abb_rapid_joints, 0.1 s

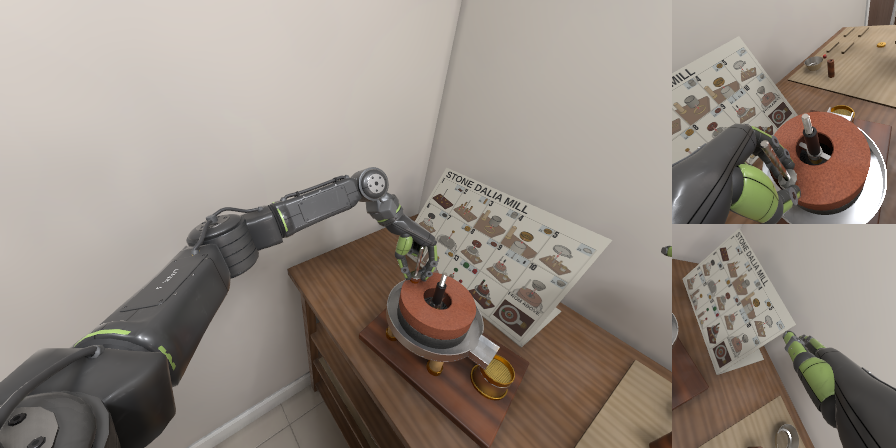R joints 80 57 -52 106 69 -92 36, 514 -280 326, -1 0 -100, 100 9 -1, 30, tips 56 104 74, 27 144 96, 4 154 102, -18 145 97, -40 123 85. L joints 76 30 -70 67 105 -71 -23, 561 87 179, -28 -16 -95, -51 86 1, 16, tips 17 -33 123, 23 -65 125, 5 -63 124, -10 -43 56, -22 -42 51. Torso joints 456. Base. Head 28 36. Camera 103 40 622, 72 38 -58, 47 -89 0
T_ROB_R: MoveAbsJ [80.2,57.3,-51.7,106.2,69.2,-91.6,36.1], vmax, fine, tool0;
T_ROB_R: g_MoveTo 29.8;
T_ROB_R: Set_thumb [55.8,103.8,74.0];
T_ROB_R: Set_index [26.9,143.6,96.5];
T_ROB_R: Set_middle [4.1,153.6,102.1];
T_ROB_R: Set_ring [-17.6,145.1,97.5];
T_ROB_R: Set_little [-40.1,122.6,85.1];
T_ROB_L: MoveAbsJ [75.8,30.0,-69.7,66.9,104.9,-70.6,-22.9], vmax, fine, tool0;
T_ROB_L: g_MoveTo 16.0;
T_ROB_L: Set_thumb [17.4,-32.8,123.3];
T_ROB_L: Set_index [23.4,-64.6,124.7];
T_ROB_L: Set_middle [5.2,-63.0,123.9];
T_ROB_L: Set_ring [-10.0,-43.1,56.0];
T_ROB_L: Set_little [-21.8,-41.5,50.6];
Set_torso [456.4];
Set_base [0.0,0.0,0.0];
Set_head [27.7,35.6];

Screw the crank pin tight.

T_ROB_R: MoveAbsJ [80.2,57.2,-51.7,106.1,69.2,-91.5,36.0], vmax, fine, tool0;
T_ROB_R: g_MoveTo 29.6;
T_ROB_R: Set_thumb [55.6,103.8,74.7];
T_ROB_R: Set_index [27.2,143.3,96.6];
T_ROB_R: Set_middle [4.4,153.3,101.5];
T_ROB_R: Set_ring [-17.5,145.1,97.5];
T_ROB_R: Set_little [-40.2,122.6,85.0];
T_ROB_L: MoveAbsJ [76.7,26.2,-68.8,59.7,107.5,-76.8,-32.9], vmax, fine, tool0;
T_ROB_L: g_MoveTo 0.9;
T_ROB_L: Set_thumb [17.3,-62.8,109.4];
T_ROB_L: Set_index [21.1,-47.4,118.6];
T_ROB_L: Set_middle [5.4,-50.2,118.1];
T_ROB_L: Set_ring [-10.1,-43.5,56.0];
T_ROB_L: Set_little [-21.4,-41.5,50.6];
